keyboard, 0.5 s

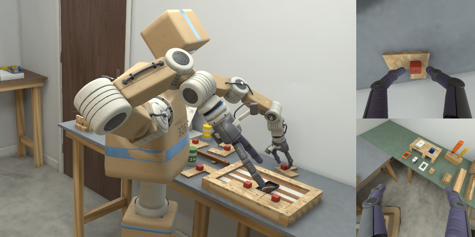R 216 395 876, 66 73 -16, -17 -6 -98, 126, tips 0 -74 146, 0 74 147. L 564 783 1820, 34 91 22, -55 0 84, 45, tips 0 31 146, 0 -30 147. Base. Camera 1675, 2 31 95, 100 -7 0

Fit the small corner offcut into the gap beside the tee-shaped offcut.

L> d5 f12 w3 x23 thumb 0 -12 -1 index 0 15 -3
